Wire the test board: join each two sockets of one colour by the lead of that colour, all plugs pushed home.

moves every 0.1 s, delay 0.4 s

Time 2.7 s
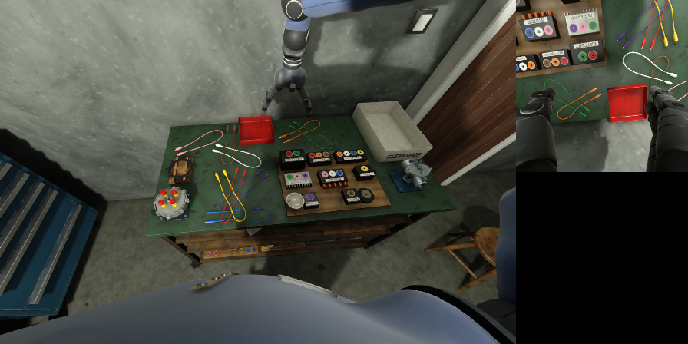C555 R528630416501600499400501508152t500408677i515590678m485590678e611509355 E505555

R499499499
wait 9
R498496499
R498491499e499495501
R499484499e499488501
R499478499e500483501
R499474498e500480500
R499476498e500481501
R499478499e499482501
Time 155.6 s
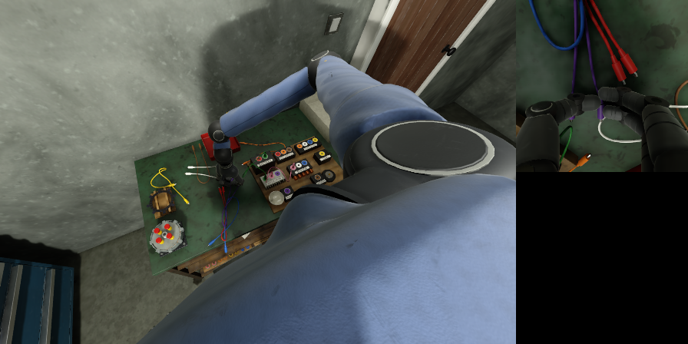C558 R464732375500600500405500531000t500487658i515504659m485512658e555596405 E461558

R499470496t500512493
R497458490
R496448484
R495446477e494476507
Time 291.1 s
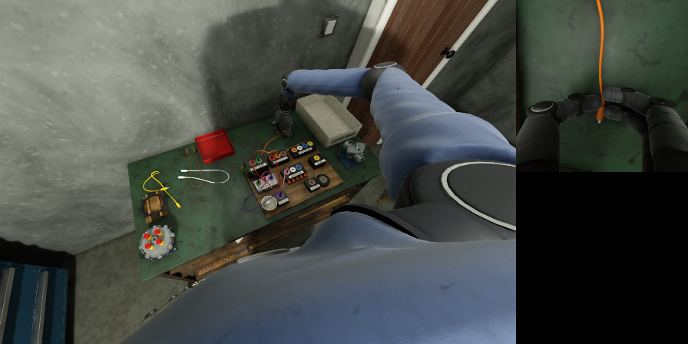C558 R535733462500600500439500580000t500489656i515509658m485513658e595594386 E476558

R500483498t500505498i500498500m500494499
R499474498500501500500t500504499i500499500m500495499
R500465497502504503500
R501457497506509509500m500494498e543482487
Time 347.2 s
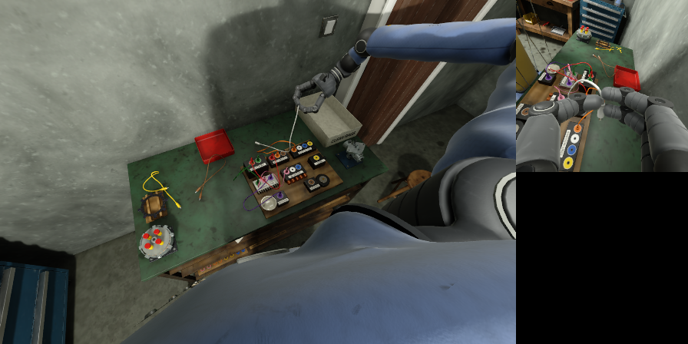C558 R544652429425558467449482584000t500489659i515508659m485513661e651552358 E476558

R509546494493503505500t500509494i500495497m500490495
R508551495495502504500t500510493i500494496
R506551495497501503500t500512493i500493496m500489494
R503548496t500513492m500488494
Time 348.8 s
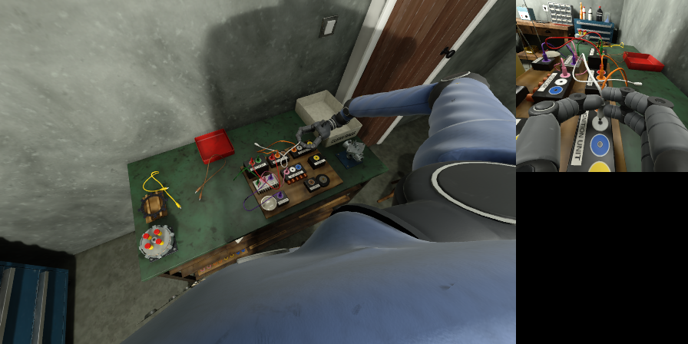C558 R554709423414534462459497591000t500489659i515508660m485513661e635589365 E476558

hold
R499497498
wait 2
R500499499
R499501500499500499500
R499504500498501499500
R499504499
R499504498
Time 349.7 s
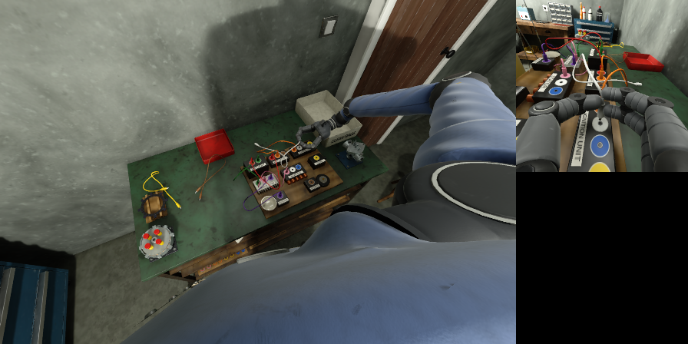C558 R554708423414534462459497591000t500489659i515508660m485513661e636589364 E476558

R498503498
R498502498
R498501498
hold
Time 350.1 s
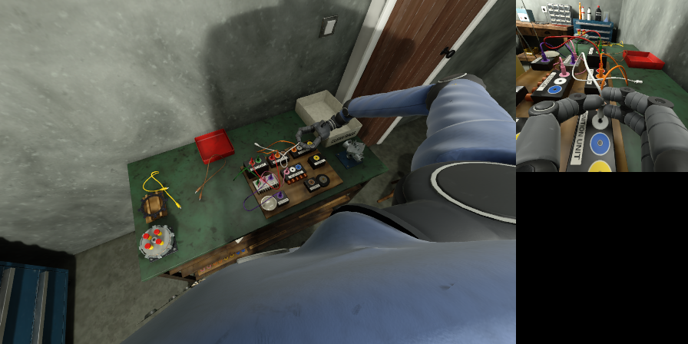C558 R553710424414534462460499591000t500489659i515508660m485513661e634591365 E476558

R500501498t500508495i500496497m500491496
R502502499t500509495i500495497
R504501499t500510493i500494496m500490495
R504500500t500511493i500493496m500489495
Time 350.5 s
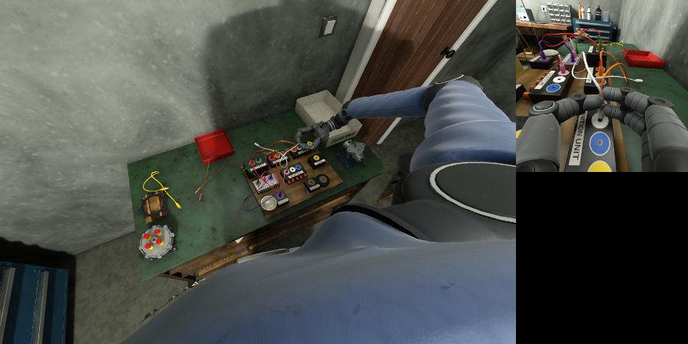C558 R553711424414534462460499591000t500489659i515508660m485513661e634592365 E476558

R504501500t500512492i500493496m500488494
R504500500t500513491i500493496m500487493
R504500500
hold
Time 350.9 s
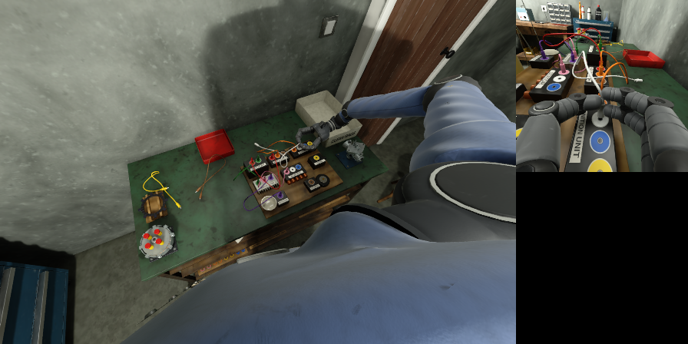C558 R554712424414534462460499591000t500489659i515508659m485513661e633592366 E476558

hold
hold
R502499499501500500500t500518487i500489494m500483490
R503499500t500520485i500487492m500480488
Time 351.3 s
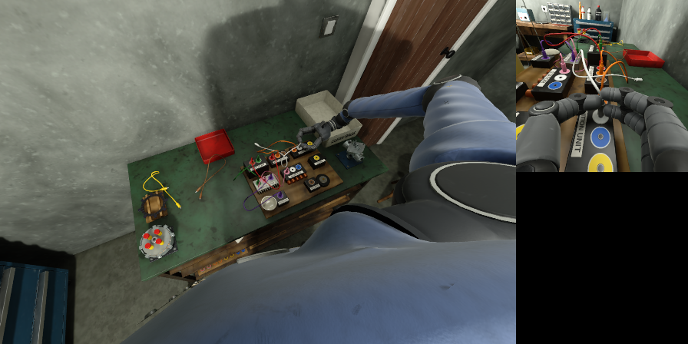C558 R555712425414534462460499591000t500489659i515507658m485513661e633592366 E476558

R504501500501500500500t500521485
R503503500
R502505500t500521484
R503506500i500487492m500479487
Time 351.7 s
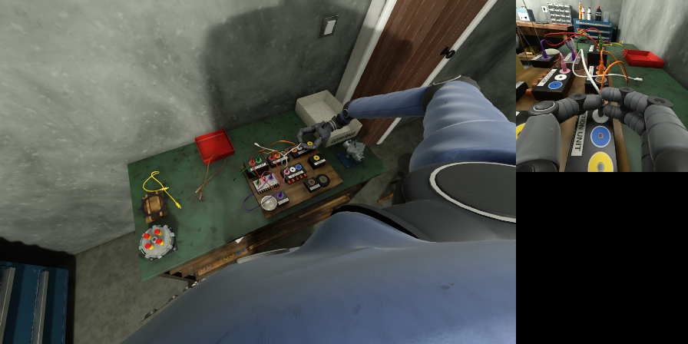C558 R555712425414533462459498591000t500489659i515507658m485513662e633592366 E476558

R503507500
R503508500
R503509500
hold
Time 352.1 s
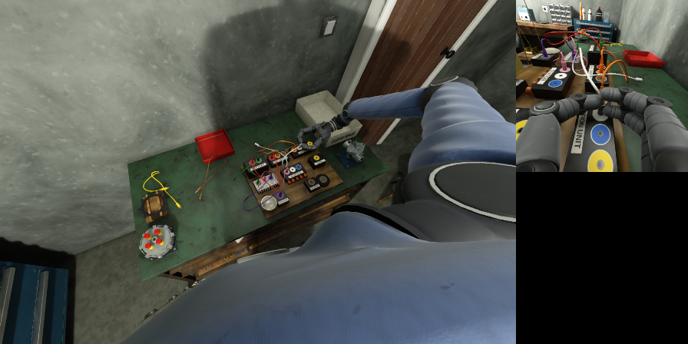C558 R556713425413533462459498591000t500489660i515506658m485513662e632593366 E476558

hold
R504508500
hold
R505508500
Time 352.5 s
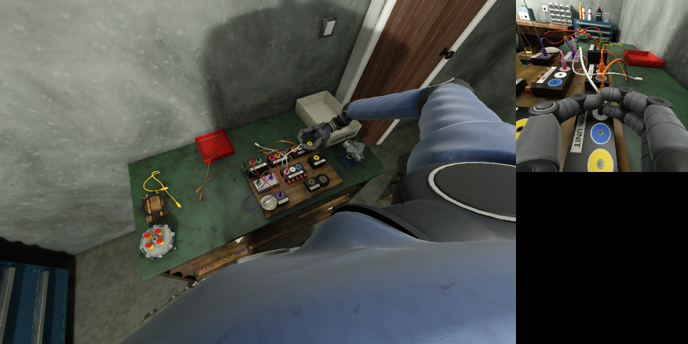C558 R556713426413533462459497591000t500489660i515506658m485513662e631595368 E476558

hold
R507509500
hold
R507509499
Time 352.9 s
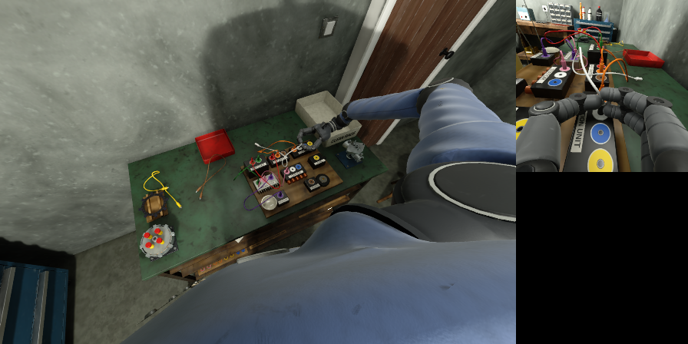C558 R556713427413533462459497591000t500489660i515506658m485513662e631595368 E476558

R506509498
R504509498
R503509499
R504509500
R504509501
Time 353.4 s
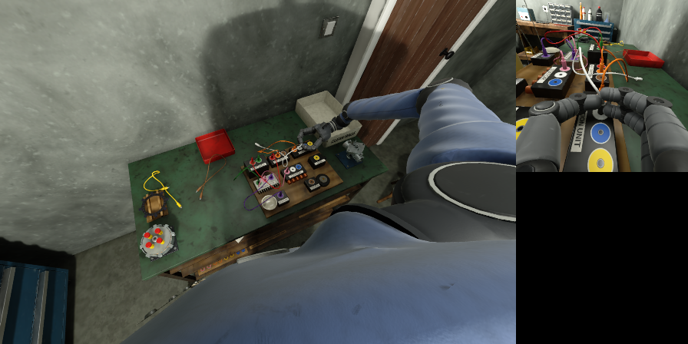C558 R557713426413533462459497591000t500489660i515506658m485513662e632595368 E476558

R505509501
R505508500
hold
hold
